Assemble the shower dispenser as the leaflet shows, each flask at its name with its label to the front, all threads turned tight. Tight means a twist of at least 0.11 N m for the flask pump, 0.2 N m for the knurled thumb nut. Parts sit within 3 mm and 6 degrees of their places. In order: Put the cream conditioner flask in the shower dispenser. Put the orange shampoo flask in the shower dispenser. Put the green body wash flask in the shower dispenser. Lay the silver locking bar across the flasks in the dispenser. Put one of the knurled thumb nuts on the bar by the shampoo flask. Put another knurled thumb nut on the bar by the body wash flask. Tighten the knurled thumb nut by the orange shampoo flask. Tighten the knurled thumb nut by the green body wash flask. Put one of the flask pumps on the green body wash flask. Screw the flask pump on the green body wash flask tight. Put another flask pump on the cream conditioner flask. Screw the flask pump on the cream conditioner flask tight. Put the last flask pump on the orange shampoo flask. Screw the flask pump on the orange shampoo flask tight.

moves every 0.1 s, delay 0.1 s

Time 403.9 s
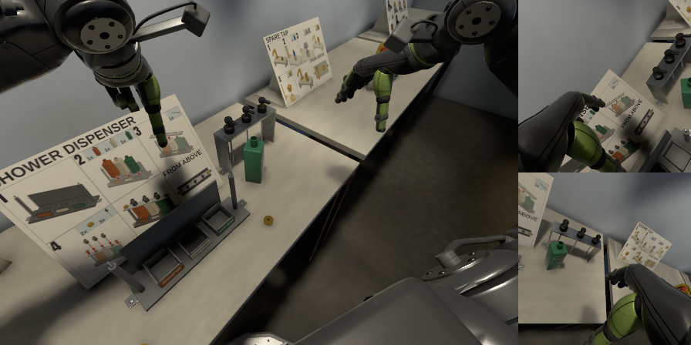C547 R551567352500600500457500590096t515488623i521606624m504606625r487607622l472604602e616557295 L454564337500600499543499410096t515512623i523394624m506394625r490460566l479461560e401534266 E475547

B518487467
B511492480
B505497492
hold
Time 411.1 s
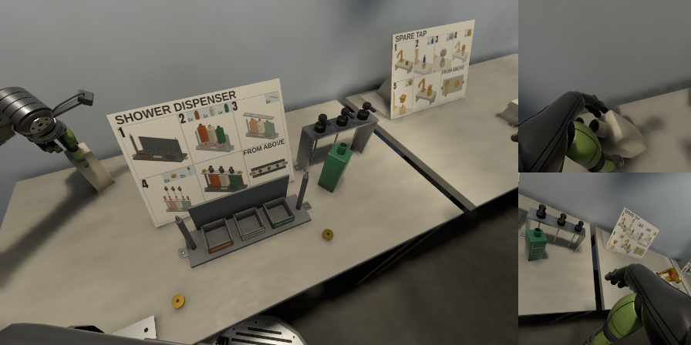C550 R608566309500600500511500599096t515488623i521606624m504606625r487607622l472604602e635555225 L378613356501600500572500430071t515496625i523410626m506409625r490460566l478461560e371557265 E507550

L499499499
hold
hold
hold
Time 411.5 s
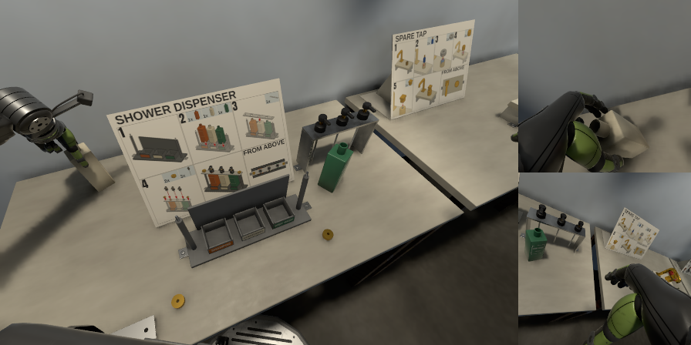C550 R608566309500600500511500599096t515488623i521606624m504606625r487607622l472604602e635555225 L378613356501600500572500430071t515496625i523410626m506409625r490460566l478461560e371557265 E507550

Lt500489500i500511500m500512500
hold
Lt500490500i500511500m500512500
Lt500491500
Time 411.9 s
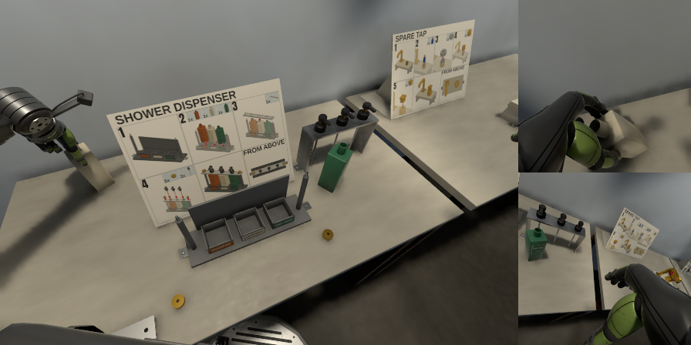C550 R608566309500600500511500599096t515488623i521606624m504606625r487607622l472604602e635555225 L378613356501600500572500430052t515487625i523420626m506420625r490460566l478461560e371557265 E507550

Lt500503500i500505500m500505500
Lt500496499i500503499m500503499l500500499
Lt501482497i499508499m500508498r500500498l501500497
Lt502467492i499512497m500512496r500500497
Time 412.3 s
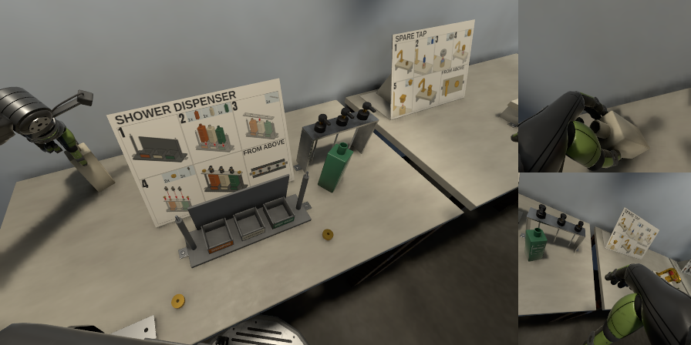C550 R608566309500600500511500599096t515488623i521606624m504606625r487607622l472604602e635555225 L378613356501600500572500430049t515488625i524424625m506424625r490460566l478461560e371557265 E507550

Lt503467492i499514497m500514496r500500497l501500497
R500499499 Lt503466491i499518496m500517495r500500497l501500497
Lr500500497
Lr500500497l500500498
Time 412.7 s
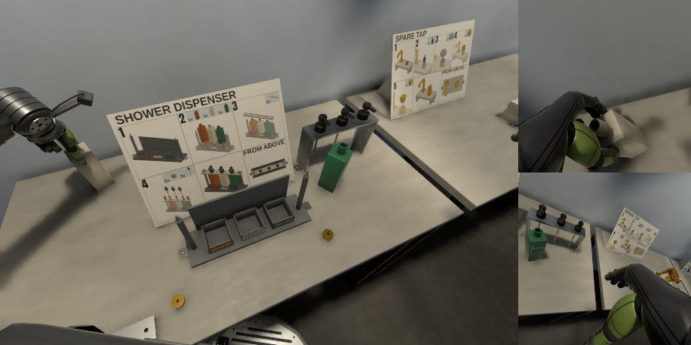C550 R608565309500600500511500599096t515488623i521606624m504606625r487607622l472604602e635555225 L378613356501600500572500430046t515485624i524424625m506424625r490460562l479461556e371557265 E507550

Lt502468492r500500497l500500498
L501494499t502470493i498516497m499516496l500500498
L501485498t502471493m499515496r500499498l500499498
L505477494500505500500t502472494i498515498
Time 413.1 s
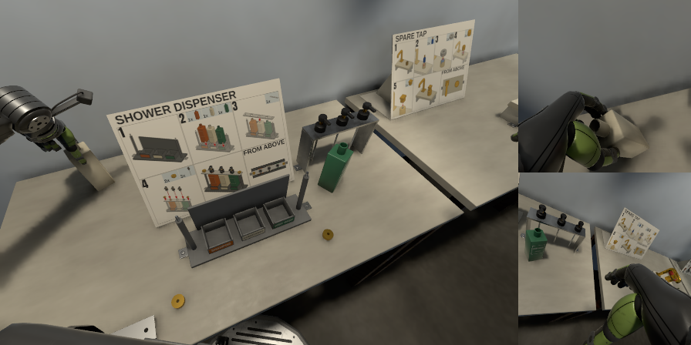C550 R608565309500600500511500599096t515488623i521606624m504606625r487607622l472604602e635555225 L378611356501600500572500430046t515485624i524424625m506424625r490460559l479460553e371557265 E507550

L511472487500513500500t502473494i498514498m500514496r500499499l500499499
L518468479500521500500t502474494r499499499l500499499
L524465473500528500500t502475495m500513496
L529464470500532500500i499513497r500499499l500499499
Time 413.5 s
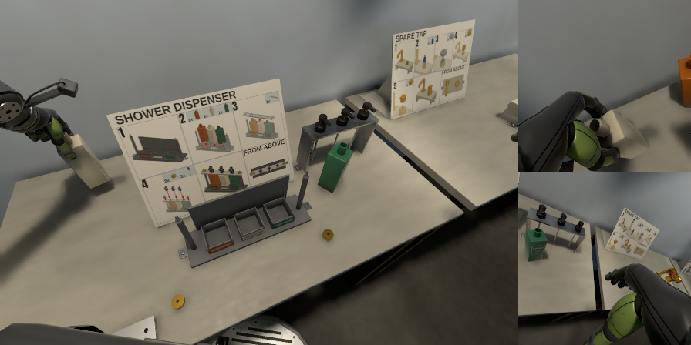C550 R608565309500600500511500599096t515488623i521606624m504606625r487607622l472604602e635555225 L384599349500600500553500415046t515485624i523424626m507424625r490459557l478459552e370555258 E507550

L531464470500534500500t502476495r500499499
L533465470500534500500r500498499
L534467470500534499500t502473495i499513498e498503483
L535469470499534499500t502471493i499514497m499514496e498504490
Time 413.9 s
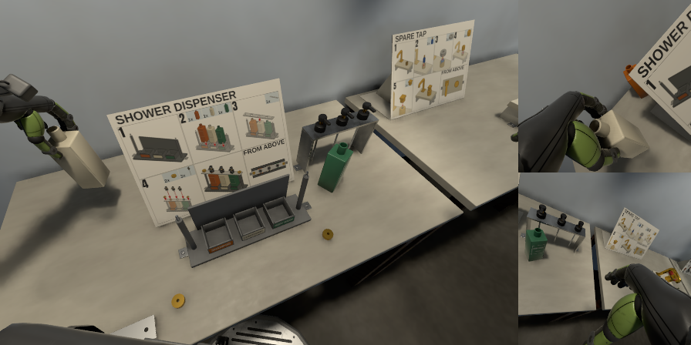C550 R608565309500600500511500599096t515488623i521606624m504606625r487607622l472604602e635555225 L398584337499600500506500400046t516485624i524424625m507424625r490457556l478458551e368554246 E507550

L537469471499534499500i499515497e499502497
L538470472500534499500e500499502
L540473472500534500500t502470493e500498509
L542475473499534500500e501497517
